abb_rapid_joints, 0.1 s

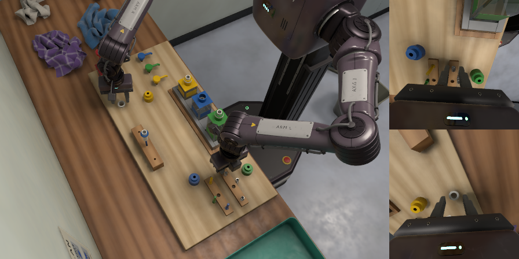R joints 89 15 -124 52 -61 19 65, 614 -180 69, 1 0 -100, 93 -38 1, 42. L joints 97 50 -125 108 -60 -5 55, 425 242 78, 0 0 -100, -100 0 0, 23. Torso joints 793. Base. Camera 770 558 1168, -26 -40 -88, -86 50 3
T_ROB_R: MoveAbsJ [88.6,14.8,-123.9,51.9,-60.6,18.8,65.0], vmax, fine, tool0;
T_ROB_R: g_MoveTo 41.8;
T_ROB_L: MoveAbsJ [96.7,50.0,-124.7,107.8,-60.1,-4.7,55.4], vmax, fine, tool0;
T_ROB_L: g_MoveTo 23.0;
Set_torso [792.6];
Set_base [0.0,0.0,0.0];

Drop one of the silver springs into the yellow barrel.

T_ROB_R: MoveAbsJ [88.4,14.6,-124.0,51.5,-60.4,18.9,64.9], vmax, fine, tool0;
T_ROB_L: MoveAbsJ [93.4,51.1,-123.2,106.0,-59.5,-6.5,52.6], vmax, fine, tool0;
Set_torso [794.8];
Set_base [-0.1,0.1,0.0];
